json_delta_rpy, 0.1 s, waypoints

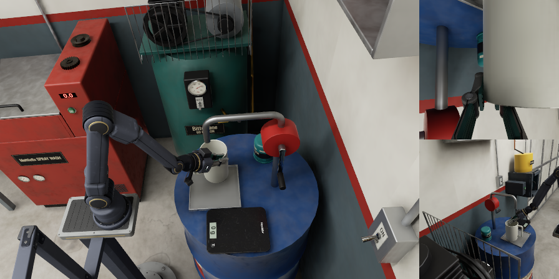R 503 168 163, 66 49 -57, -59 81 0, 10. Camera 535 -539 1073, -6 66 -75, 100 -1 -9

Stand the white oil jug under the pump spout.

{"arm": {"position": {"x": -4.9, "y": -33.0, "z": -2.0}, "rotation": {"roll": 0.0, "pitch": 0.0, "yaw": 5.5}, "grip": 0.00}}
